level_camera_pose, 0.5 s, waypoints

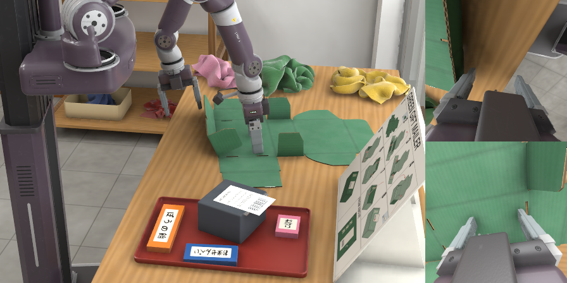R 117 879 1734, 13 99 1, 5 0 -100, 94. L -90 868 1929, 20 98 1, -98 20 -5, 88. Base. Camera 896, 0 45 89, 100 0 0
R529720683513599501505500400094 L478717732520598501402520495088 B500500500

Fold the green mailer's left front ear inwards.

R529722683513599501505500400094 L478718732519598501402519495088
